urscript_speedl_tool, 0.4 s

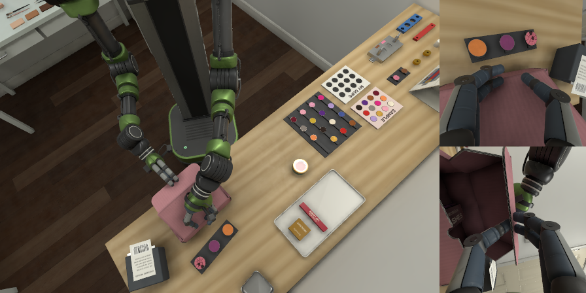R -233 776 202, 71 -17 -69, -12 -98 13, 0, tips 0 -8 142, 12 7 145, -12 7 145. L -142 836 73, -4 88 -47, -85 -28 -45, 28, tips 0 23 145, 12 -22 146, -12 -22 146. Base. Camera 941, -9 92 39, 100 10 0

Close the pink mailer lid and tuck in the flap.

speedl(in_tool([-0.001, -0.051, 0.014, 0.38, -0.01, 0.02]), a=5) # right
rq_move(246) # right
set_thumb([0.000, -0.036, 0.014]) # right
set_index([0.000, 0.039, 0.014]) # right
set_middle([0.000, 0.043, 0.017]) # right
speedl(in_tool([-0.002, 0.003, 0.003, 0.00, -0.02, -0.03]), a=5) # left
rq_move(200) # left
set_thumb([0.000, 0.000, 0.000]) # left
set_index([0.000, 0.000, 0.000]) # left
set_middle([0.000, 0.000, 0.000]) # left
set_base([0.000, 0.000, 0.000])
